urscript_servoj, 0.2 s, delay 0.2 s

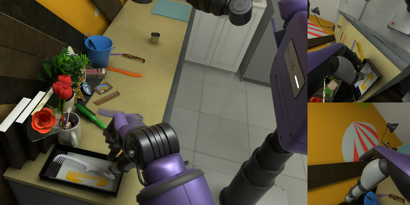R joints 150 20 -122 140 -128 108 33, 697 -198 448, 97 23 -12, 25 -96 11, 168, tips 26 -18 216, 37 182 218, 7 183 219, -22 184 213, -49 181 180. L joints 54 67 -34 125 90 -74 -52, 655 388 91, 46 11 -88, 1 99 14, 18, tips 26 -60 217, 41 -104 219, 11 -105 219, -17 -72 102, -38 -70 93. Torso joints 399. Camera 531 835 836, 6 -71 -70, -97 -21 14
servoj([2.6164, 0.3535, -2.1366, 2.4363, -2.2308, 1.8802, 0.5763]) # right
rq_move(0) # right
set_thumb([0.026, -0.018, 0.216]) # right
set_index([0.037, 0.182, 0.218]) # right
set_middle([0.007, 0.183, 0.219]) # right
set_ring([-0.022, 0.184, 0.213]) # right
set_little([-0.049, 0.181, 0.180]) # right
servoj([0.9381, 1.1685, -0.6018, 2.1817, 1.5628, -1.2849, -0.9045]) # left
rq_move(227) # left
set_thumb([0.026, -0.060, 0.217]) # left
set_index([0.041, -0.104, 0.219]) # left
set_middle([0.011, -0.105, 0.219]) # left
set_ring([-0.017, -0.072, 0.102]) # left
set_little([-0.038, -0.070, 0.093]) # left
set_torso([0.399])

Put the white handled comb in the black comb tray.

servoj([2.6161, 0.3536, -2.1368, 2.4353, -2.2310, 1.8787, 0.5749]) # right
servoj([0.9487, 1.2685, -0.5200, 2.3221, 1.6019, -1.2546, -0.8393]) # left
rq_move(192) # left
set_thumb([0.026, -0.048, 0.217]) # left
set_index([0.041, -0.115, 0.219]) # left
set_middle([0.011, -0.116, 0.219]) # left
set_ring([-0.018, -0.071, 0.110]) # left
set_little([-0.038, -0.069, 0.098]) # left
